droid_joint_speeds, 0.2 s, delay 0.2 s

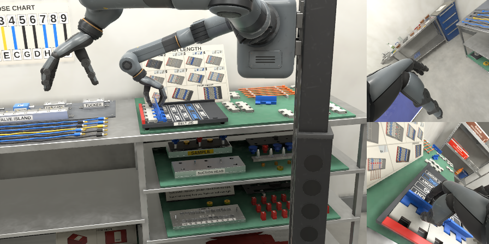R joints 56 50 -66 45 -105 107 -15, 531 -385 74, 0 0 -100, -94 -33 0, 23, tips 17 27 124, 25 66 125, 6 66 124, -14 66 121. L joints 64 107 -60 105 -98 61 -135, 542 404 352, 0 0 -100, -92 -39 0, 96, tips 17 13 122, 29 -106 123, 6 -107 125, -18 -107 121. Torso joints 767. Base. Camera 38 1457 598, 19 -93 -31, -98 -18 -3

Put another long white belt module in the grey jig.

[-0.04, 0.64, -0.19, 0.85, 0.40, -0.01, 0.27, 0.70, -0.001, -0.029, 0.004, 0.004, 0.025, 0.000, 0.000, 0.028, 0.000, -0.001, 0.027, 0.000, 0.00, 0.00, 0.00, -0.01, 0.00, 0.00, 0.00, 0.00, 0.000, 0.000, 0.000, 0.000, 0.000, 0.000, 0.000, 0.000, 0.000, 0.000, 0.000, 0.000, 0.000, 0.000, 0.000, 0.00]
